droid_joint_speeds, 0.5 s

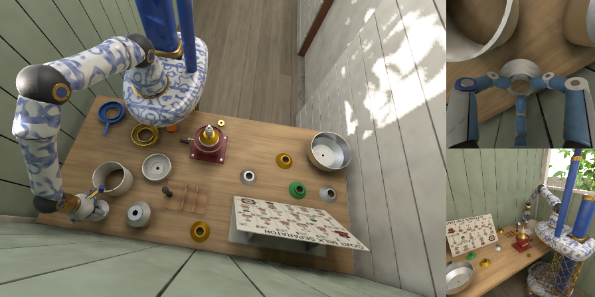R joints 14 59 4 81 -6 40 -31, 593 -108 63, 0 0 -100, 92 40 0, 35, tips 0 -26 132, 22 13 132, -21 13 132. Torso joints 574. Base. Camera 606 359 942, -39 -1 -92, -16 99 6

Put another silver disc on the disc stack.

[-0.11, -0.61, 0.03, 0.53, 0.03, 0.09, 0.14, 0.86, 0.000, 0.004, -0.002, -0.008, -0.004, -0.005, 0.008, -0.004, -0.004, 0.000, 0.000, 0.000, 0.000]
